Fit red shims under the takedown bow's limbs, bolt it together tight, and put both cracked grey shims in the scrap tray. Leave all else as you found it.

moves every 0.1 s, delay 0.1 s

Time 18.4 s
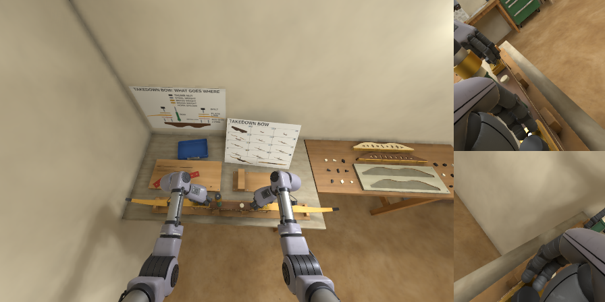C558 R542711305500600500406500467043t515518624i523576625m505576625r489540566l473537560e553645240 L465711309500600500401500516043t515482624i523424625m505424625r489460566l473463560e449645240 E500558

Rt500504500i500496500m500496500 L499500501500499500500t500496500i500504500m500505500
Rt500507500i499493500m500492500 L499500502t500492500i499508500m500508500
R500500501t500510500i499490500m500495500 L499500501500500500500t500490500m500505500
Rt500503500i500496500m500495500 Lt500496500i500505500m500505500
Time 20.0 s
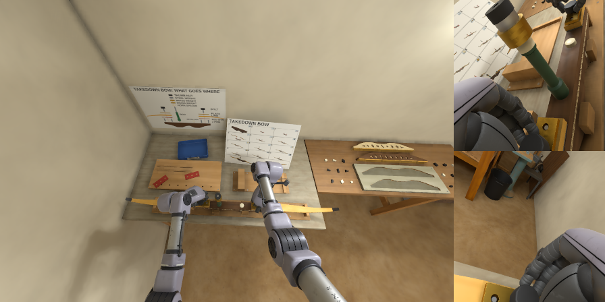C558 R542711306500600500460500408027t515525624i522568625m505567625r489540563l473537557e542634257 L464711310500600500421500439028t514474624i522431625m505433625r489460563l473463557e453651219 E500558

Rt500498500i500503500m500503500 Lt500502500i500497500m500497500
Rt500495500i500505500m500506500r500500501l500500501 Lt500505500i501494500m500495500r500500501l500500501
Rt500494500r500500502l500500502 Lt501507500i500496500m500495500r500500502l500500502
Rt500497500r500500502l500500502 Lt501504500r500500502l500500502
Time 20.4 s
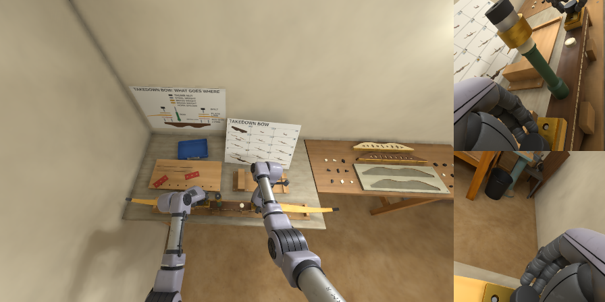C558 R542711306500600500460500409036t515521624i523573625m505572625r489540564l473537558e542634257 L464711310500600500421500439037t514478624i523426625m505428625r489460564l473463558e453651219 E500558

Rr500500502 Li500501500r500500502
R500500500500504500500l500500501 L500500500500504500500l500500501
R500500500500523500500 L501500500500523500500
R501500500500544500500 L501500500500543500500
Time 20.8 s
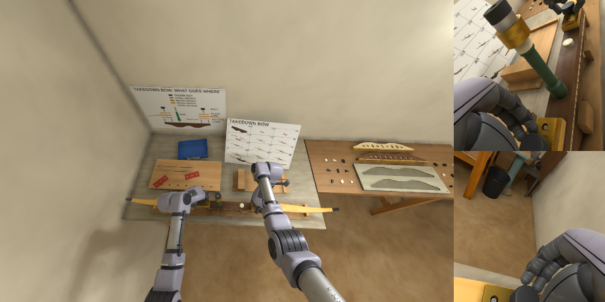C558 R542711306501600500448500415038t515520624i523573625m505573625r489540566l473537559e544636255 L464711310500600500413500450039t515480624i523426625m505426625r489460566l473463559e452650222 E500558

R501500500500555500500 L500499501500554500500
R500500499500556501500 L500499500499557500500
R500500499501557501500 L500499500499558500500
R500500500501558501500 L500499500499557500500
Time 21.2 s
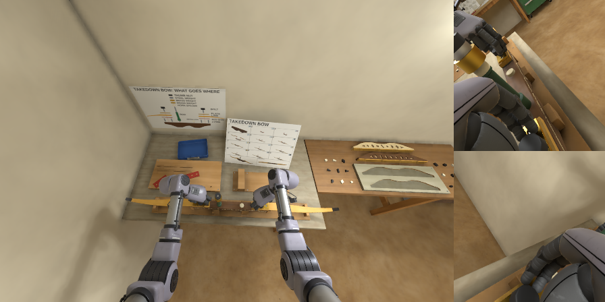C558 R542711306501600500402501479038t515520624i523574625m505573625r489540566l473537559e553646237 L465711310500600501404499529039t515480624i523426625m505426625r489460566l473463559e450643243 E500558

R500500499501556501500 L500499500499556500500
R499500499501557501500t500501500i500499500m500499500 L500499500499557500500t500499500i500501500m500501500
R500500500501557501500t500504500i500496500m500496500 L501498500500557500500t500496500i500505500m500504500
R500500500501553501500i500496500 L500499499500553501500m500504500
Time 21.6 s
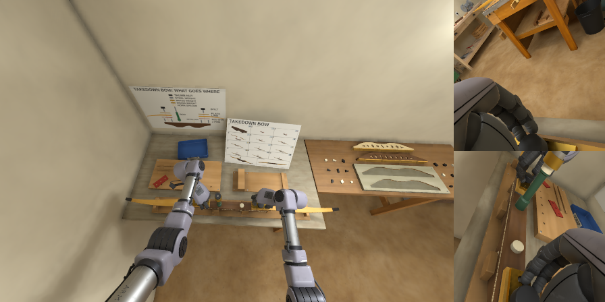C558 R542710306501600499418501558035t515521624i523572625m505572625r489540566l473537559e552652216 L465711310501600501455500590036t515479624i523428625m505428625r489460566l473463559e458630262 E500558

R500500499501533500500t500504500i500495500m500496500 L500499500499534501500t500496500i500505500m500504500
R499499500501509500500t500503500i500496500m500496500 L500499500499510501500t500497500i500504500m500504500
R500500501501480500500t500503500i500496500 L500499501500479501500i500501500m500501500
R501500500500457500500t501500500i500499500m500501500 L501500500500456501500t501482495i499509497m500508497r500500498l500500499
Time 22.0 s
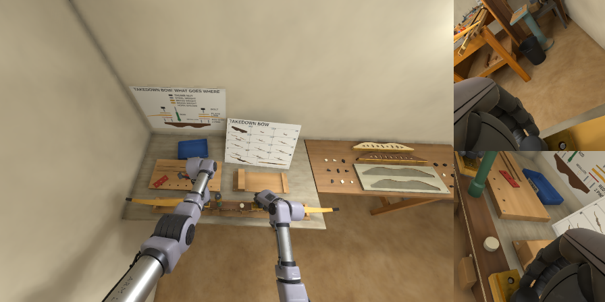C558 R542711306500600500429500571027t515525624i522567625m505567625r489540566l473537559e549652212 L465710310500600500471500596028t515476624i522433625m505433625r489460566l473463559e461627264 E500558

R500500500500446500500t502517496i499492498m500493498r500500499l500500499 L500500500500446500500t504467488i499517495m500515494r500500497l500500497
R500500500500444500500t503533488i499483494m500485494r500500497l500500497 L500500500500444499500t506457479i498523491m500520490r500500497
R500500500500443500500t504541480i498478491m500481491 L500500499500444499500t506460481i498522492m500518492r500500497l500500497
R500499500499443500500t503537483i498480492m500484492r500500497l500500497 L500500500500444499500t506461482r500500497l500500498
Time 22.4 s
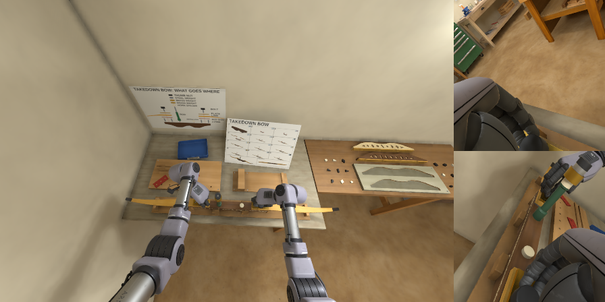C558 R542711306501600501400501497023t515528624i522566625m505565624r489540563l473537557e555648232 L464710310499600500411499545023t514472623i522434625m505435624r489460562l473463556e451641248 E500558

R500499501499444500500t503535485i498480493m500483493r500500497l500500498 L500500500501444499500t505466486i498519494m500516494r500500497l500500498
R499499501499444500500t502526491i499485496m500488496r500500498 L501500500501444500500t504476492i499513496m500511496
R499499500499443500500t501509498i500495499m500496499r500500501l500500501 L501500500500443500500t501492498i500505499m500504499r500500501l500500501
R499499500499446500500t501500500i500500499m500500499r500500502 L500500500501446499500t500500499i500500499m500500499r500500502
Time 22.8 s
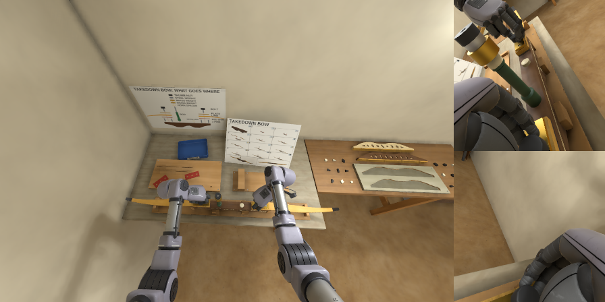C558 R542711306500600501433501425024t515527624i522567625m505566625r489540561l473537555e547638252 L465710310499600499406499465024t514473624i522434625m505434625r489460560l473463555e450649226 E500558

R499499500499465500500t500499500i500501500 L500500500501466499500t500500499i500499500m500499500
R499499500499491500500m500501500 L499500500501492500500i500499500
R499500500500520499500t499500499i500501500m500501500 L500500501501521501500t501500500m500500499
R500501500500543499500t500499499i500503500m500503500 L500501500500543501500t500502500i500497500m500498499
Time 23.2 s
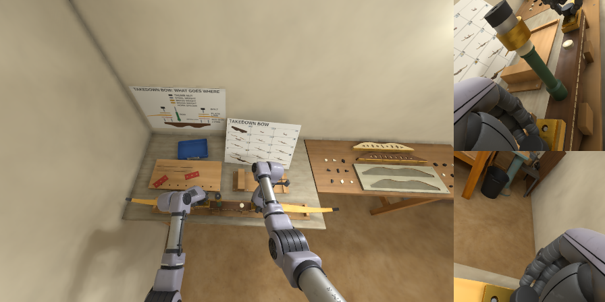C558 R542710306500600500447500415028t515525624i522568625m505567624r489540563l473538556e544636255 L465710310500600500413500450028t514475623i522432625m505432624r489460562l473462556e452650222 E500558

R500501500500554500500t500495500i501506500m500505501r500500501l500500501 L500500501500554500500t500507501i501493500m500493500r500500501l500500501
R501500499500556501500t500495500i500504500m500505501r500500502l500500502 L500500500500556499500m500492501r500500503l500500502
R500500499500558501500t500496501i500502500r500500502l500500502 L500499500499558500500t501504501i500497500m500496501r500500503l500500503
R500500499500557501500i500501500m500502500r500500502l500500502 L500499500499557500500m500500501r500500503
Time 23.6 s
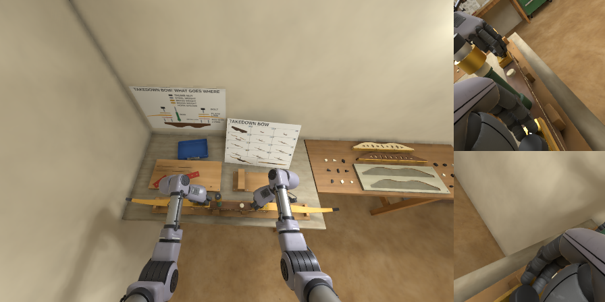C558 R542710306501600500402501479038t515520624i523573625m505573625r489540565l473537558e553646238 L465711310500600501404499528041t514481624i523425625m505425625r489460564l473463558e450644243 E500558

R500500500501557501500 L500499501499557500500t500499500i500501500
R500500499501556500500t500502500i500499500m500498500 L500499499499556500500t500497500i500501500l500500501
R500500499501556500500t500506500i500496500m500495500 L501499499499556501500t500495500i500505500m500504500
R500500500501552501500 L501499500500553501500t500495500m500505500
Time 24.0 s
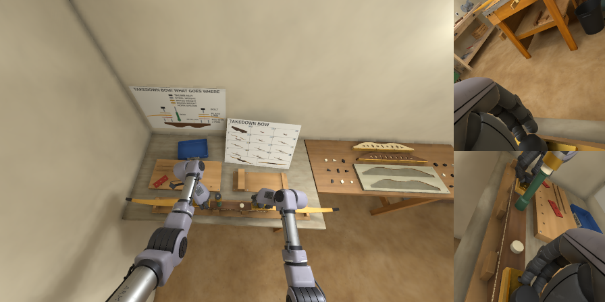C558 R542710306501600499418501558035t515521624i523572625m505571625r489540566l473537559e551652216 L464711310501600500455500589036t515478624i523427625m505427625r489460566l473463559e458630262 E500558

R500500500501534501500t500505500i500496500m500495500 L500498500500535501500t500496500i500505500m500505500
Rt500504500i500496500m500496500 Lt500496500i500505500m500505500
R500500500501502499500t500503499i500499500m500499500 Lt500496499i500502500m500502499
R500500500501497499500t502518495i499493498m500493497r500500498l500500499 L500500500500496500500t502481495i499507498m500507497r500500498l500500498
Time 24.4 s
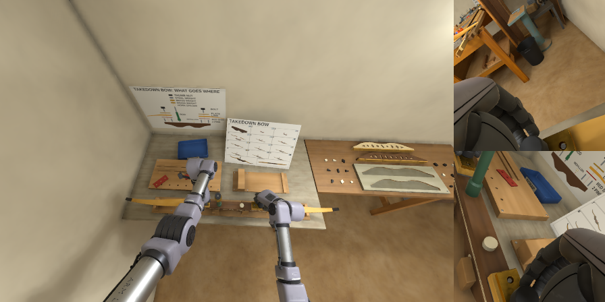C558 R542710306500600500439500579027t515525625i522568625m505567625r489540566l473537559e547652210 L464710310500600500484500599027t515475625i522433625m505433625r489460566l473463560e462625265 E500558

R499500500500477500500t503531488i499486496m500487494r500500497l500500497 L500500500500477500500t503469488i499513495m500513494r500500497
R499500501500456500500t504534486i499483495m500484493r500500497 L500500500500457500500t504467487i499515495m500514494r500500497l500500497
R499500501500446500500t504534486i499483495m500483493r500500497l500500498 L501500500500446500500t504467487i499517495m500515494r500500497
R499500500500444500500m500484494r500500497l500500498 L500500500500444499500m500516494r500500497l500500498
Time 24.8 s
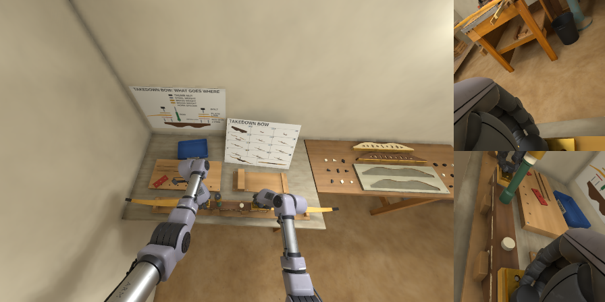C558 R542710306501600501408501538023t515528624i522566625m505565624r489540562l473538556e554651221 L464710310499600500436499577023t514472624i522434625m505434624r489460562l473462556e456634257 E500558

R500500500499443501500t504530488i499486495m500486494r500500497l500500498 L500500500500444499500t504470488i499516495m500514495r500500497l500500498
R500500500499444501500t503525491i499489497m500489496r500501497l500500498 L500500500500444499500t503475491i499512496m500511496r500499497l500500498
R499500500499444500500t502519494i499492498m500492497r500501497l500501498 L500500500500444499500t503481494i499509497m500508497r500499497l500499498
R499500499499444499500t501513497i500494499m500494498 L501500500501444500500t502487497i500506499m500505499
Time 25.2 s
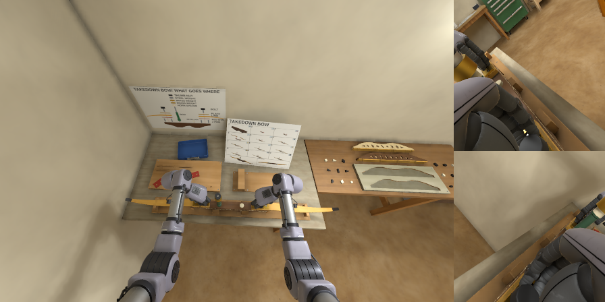C558 R542710306500600501409500458023t515528624i522567625m505566625r488541558l473538554e552644243 L464710310500600499400500505023t514473624i522434625m505434625r488459558l473462554e449646237 E500558

R499500499499444499500t500505499i500498499m500498499r500499501l500500501 L500500500501444500500t501495499i500502500m500502500r500501501l500500501
R499500499499447500500t499500500i500500499m500500499r500499502 L500500500501448500500t499500500i500500501m500500499r500501502
R500499499499465500500i500501500m500501500 L500500500501466500500i500499500m500500499
R500499499499486499500t500500499 L500500500501486500500t500500499m500499500
